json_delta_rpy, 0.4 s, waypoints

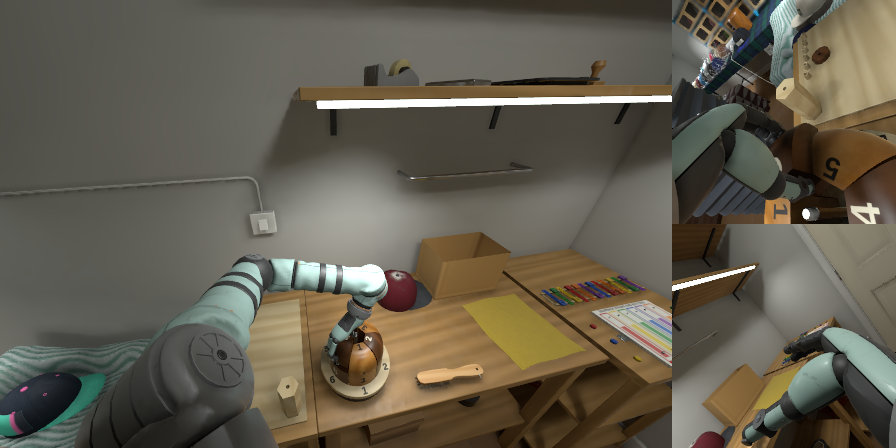R 320 -273 1075, 49 87 -2, 87 -49 6, 81, tips 13 -10 103, 18 89 104, 3 90 105. L 327 330 955, 3 -2 -100, 100 -2 3, 48, tips 13 -9 105, 18 -69 105, 3 -70 105. Base. Head 46 28. Camera 64 66 1539, 60 64 -48, 72 -69 -1

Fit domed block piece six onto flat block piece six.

{"right": {"position": {"x": 0.2, "y": 0.0, "z": -0.1}, "thumb": {"thumb_x": 0.0, "thumb_y": 0.1, "thumb_z": 0.0}, "index": {"index_x": 0.0, "index_y": -0.1, "index_z": 0.0}}, "left": {"position": {"x": 1.0, "y": -0.6, "z": -8.2}, "rotation": {"roll": 0.0, "pitch": -0.6, "yaw": 0.5}, "grip": 0.42, "thumb": {"thumb_x": 1.2, "thumb_y": -22.9, "thumb_z": -4.0}, "index": {"index_x": -0.6, "index_y": 15.6, "index_z": -2.0}, "middle": {"middle_x": 0.3, "middle_y": 8.6, "middle_z": -1.4}}, "base": {"forward": -0.2, "left": 0.0, "turn_left": 0.0}, "head": {"pan": -0.1, "tilt": 0.0}}
